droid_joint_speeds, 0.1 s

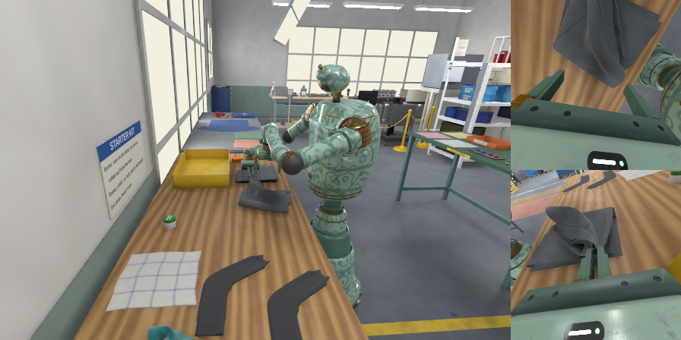R joints 24 51 -38 79 151 -80 -78, 426 -244 884, 7 92 -37, 100 -7 1, 8. L joints 75 16 -76 110 116 -122 42, 378 4 1009, 0 -8 -100, -100 -1 0, 110. Torso joints 375. Base. Camera 650 1284 1518, -15 -92 -36, -99 15 2

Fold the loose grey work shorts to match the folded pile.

[-0.03, 0.00, 0.02, 0.05, -0.03, 0.03, 0.03, 0.96, 0.00, 0.00, 0.00, 0.00, 0.00, 0.00, 0.00, 0.00, -0.001, 0.000, 0.000, 0.00]
